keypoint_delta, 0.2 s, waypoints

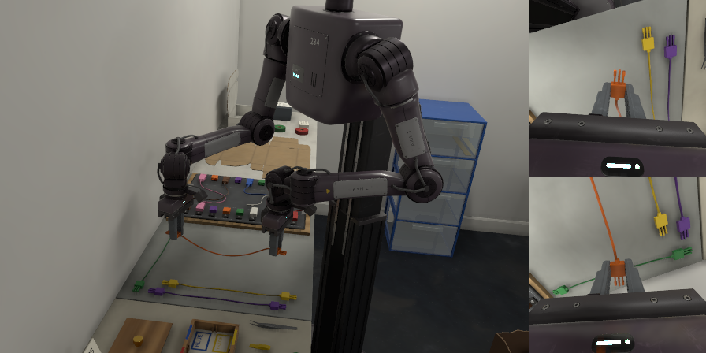R -210 746 1209, 0 100 0, -41 0 -91, 21. L 73 745 1150, 0 100 0, -41 0 -91, 21. Base. Camera 852, 2 42 91, 100 -6 0

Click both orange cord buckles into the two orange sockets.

R490501542497500480506500522 L478501523505500522496499480 B500500500
